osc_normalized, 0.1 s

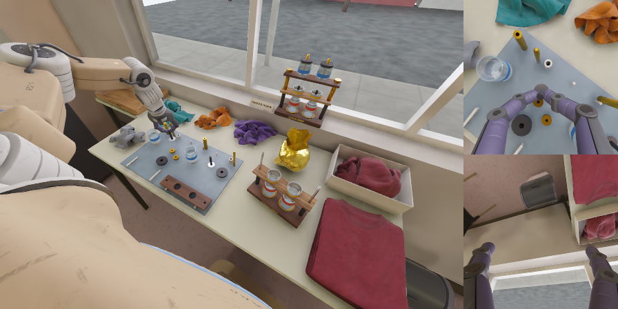R 460 -429 371, 40 -10 -91, 26 97 0, 126, tips 0 -74 146, 0 74 147. L 412 625 119, 25 25 -94, 71 -71 0, 4, tips 0 10 145, 0 -11 146. Base. Head 36 48. Camera 90 48 626, 54 39 -74, 59 -81 0

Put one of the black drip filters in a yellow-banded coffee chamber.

[0.000, 0.000, 0.000, 0.000, 0.000, 0.000, -1.00, 0.000, 0.000, 0.000, 0.000, 0.000, 0.000, 0.009, -0.133, 0.077, -0.004, 0.002, -0.075, 1.00, 0.000, 0.000, 0.000, 0.000, 0.000, 0.000, 0.000, 0.000, 0.000, 0.000, 0.000]
